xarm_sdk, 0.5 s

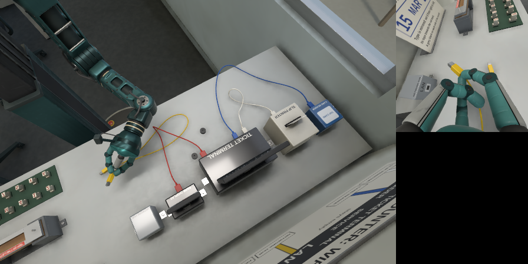R 1 -398 104, -77 -28 -57, 25 69 -68, 15, tips 0 29 104, 6 3 149, -10 6 155. Base. Camera 202 -677 798, 15 34 -93, 87 -49 -5
arm.set_servo_cartesian([0.8, -397.9, 103.7, -130.1, -27.7, 131.6])
arm.set_gripper_position(88)
arm.move_thumb(0.0, 29.4, 103.9)
arm.move_index(6.0, 3.5, 149.2)
arm.move_middle(-9.9, 5.7, 154.7)
base.move(0.0, 0.0, 0.0)

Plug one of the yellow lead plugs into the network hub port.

arm.set_servo_cartesian([10.9, -412.0, 98.7, -128.8, -44.0, 145.5])
arm.set_gripper_position(1)
arm.move_thumb(0.0, 29.4, 104.0)
arm.move_index(-6.9, -3.7, 139.8)
arm.move_middle(3.5, -1.9, 147.7)
base.move(-0.2, 0.0, 0.0)
